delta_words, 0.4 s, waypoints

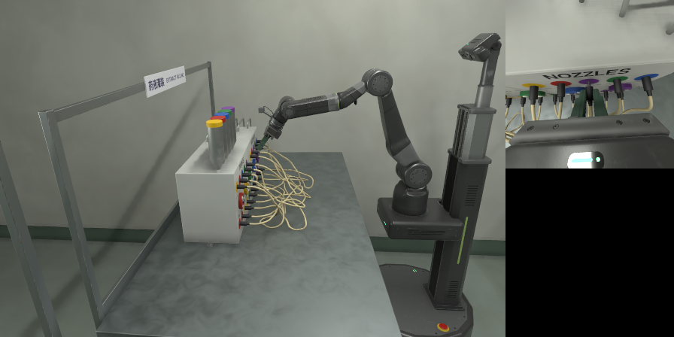R 11 473 1517, -57 82 8, 13 0 99, 13. Base. Camera 686, -2 36 93, 100 5 0

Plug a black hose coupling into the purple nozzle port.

R left 24 up 2 away 4 tipaway 1 tipleft 3 close 13 B500500500
